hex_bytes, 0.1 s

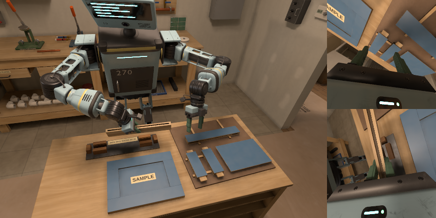R -110 727 743, 42 84 33, 12 31 -94, 19. L 180 684 716, -2 94 -34, 80 21 56, 72. Base. Camera 869, 2 62 78, 100 -3 0

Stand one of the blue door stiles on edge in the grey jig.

7028048017707AF76DFFF7997D38F87B084D8CC591800800800
